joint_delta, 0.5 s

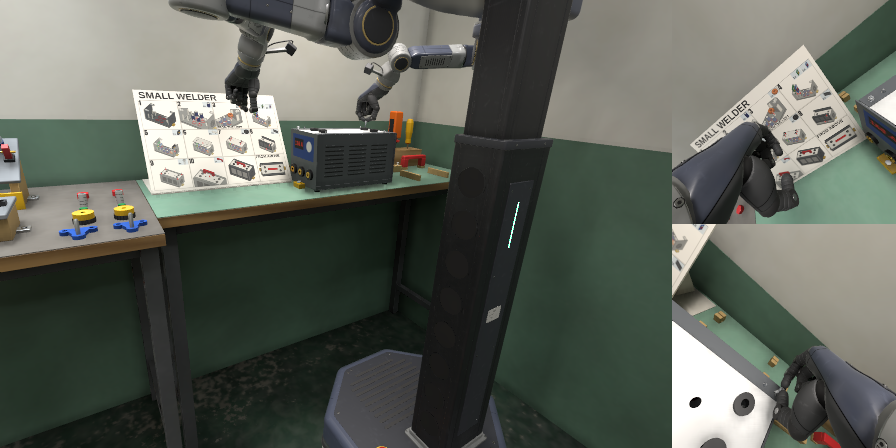R joints 46 94 -94 109 59 -67 66, 506 -140 1010, 0 0 -100, 100 8 0, 0, tips 18 35 106, 19 54 108, 7 45 65, -10 42 57, -21 41 52. L joints 79 96 -89 114 72 -59 42, 467 305 1037, 0 0 -100, -100 -1 0, 16, tips 17 -25 106, 17 -69 107, 7 -43 74, -10 -41 66, -21 -39 60. Torso joints 603. Base. Camera -550 689 1104, 78 -53 -34, -55 -83 5

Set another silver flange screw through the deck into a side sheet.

R500493493500490503503501t501504498i501496498m500500500r500500500l500500500 L500500500500500500500501t500500500i500500500m500500500r500500499l500500500
